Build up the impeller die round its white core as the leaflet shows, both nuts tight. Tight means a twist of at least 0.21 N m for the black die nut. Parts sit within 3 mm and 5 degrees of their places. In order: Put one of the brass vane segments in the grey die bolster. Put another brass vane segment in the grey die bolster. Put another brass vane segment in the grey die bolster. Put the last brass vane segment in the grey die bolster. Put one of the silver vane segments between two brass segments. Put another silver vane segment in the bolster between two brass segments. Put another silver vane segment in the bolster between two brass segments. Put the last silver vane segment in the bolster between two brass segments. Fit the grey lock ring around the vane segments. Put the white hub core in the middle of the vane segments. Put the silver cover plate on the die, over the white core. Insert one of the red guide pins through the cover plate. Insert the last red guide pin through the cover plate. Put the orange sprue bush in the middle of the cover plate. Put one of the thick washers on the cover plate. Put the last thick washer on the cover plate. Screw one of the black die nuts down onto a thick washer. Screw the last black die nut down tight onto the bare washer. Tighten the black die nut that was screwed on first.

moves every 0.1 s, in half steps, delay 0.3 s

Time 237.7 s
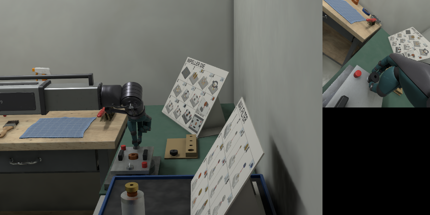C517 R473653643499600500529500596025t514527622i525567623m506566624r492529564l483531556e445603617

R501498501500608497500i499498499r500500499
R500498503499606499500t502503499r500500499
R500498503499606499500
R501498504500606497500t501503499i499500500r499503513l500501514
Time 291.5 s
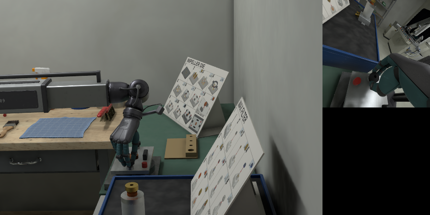C517 R470653599501600500437501423023t514530622i524568623m506567623r492529565l484531557e461602622

Rt502508498
Rt501503499i500498500m500498499r500500499
Rt499500500i500501500m500501500r500500501l501500500
R501498501500498500500t500499500r500500501
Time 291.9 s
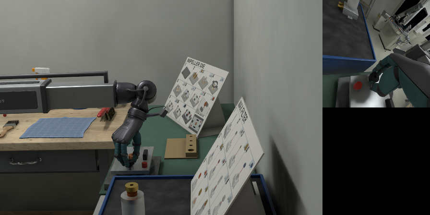C517 R470653599501600500432501427024t515529622i523568623m506567623r492529564l483531557e462602622

R501500501500494500500i500501500m500501500r500500499
R501500501499458501500t500499500i500501500m500501500r500500499
R501500501499414501500t500498500i500502500m500502500
R500500503499390501500i500501500
R497498503497384500500i500499500
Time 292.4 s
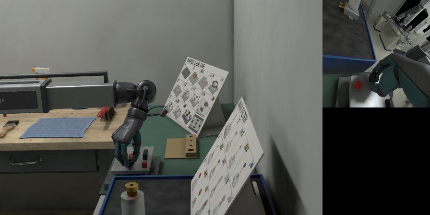C517 R470653599500600500437501423027t514528622i524570623m506569623r493529565l484531557e459602623

R497498503499384499500t500498500r499500503l500500502
R499498501499382499500r499501507
R500500500499382499500t501499500l499500508
R499500499500384497500r500501506l499501507
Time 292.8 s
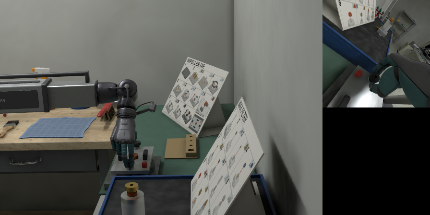C517 R470653599499600500512500401030t514526622i524570623m506571623r493529565l484531557e436602624

R499498499500388497500r500501505l499501507
R499498499500390497500i500501500l500501502
R500500497500390497500r499501503l500501505
R501500496501390499500
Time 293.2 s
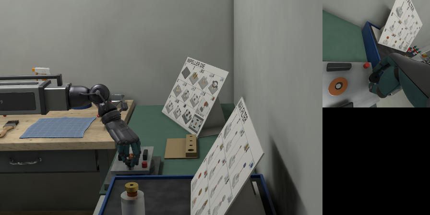C517 R470653599498600500584501446030t515525622i524570623m506571623r492530573l482531564e420602611

R503500497501388499500l500501502
R504500499503386500500r500500501l500501502
R504500499503384500500
R504498499503384500500
